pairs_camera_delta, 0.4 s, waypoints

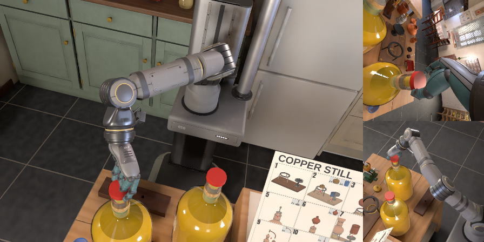R -139 151 678, -38 75 54, 54 65 -53, 29, tips 13 10 105, 13 67 106, 5 38 53. Base. Camera 970, 11 -71 -70

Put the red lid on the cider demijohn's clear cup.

position x=+0 y=+4 z=+4 grip=-15 thumb thumb_x=+1 thumb_y=+12 thumb_z=-1 index index_x=+1 index_y=-12 index_z=-1 middle middle_x=+0 middle_y=+0 middle_z=+0 | base forward=+0 left=+0 turn_left=+0.0
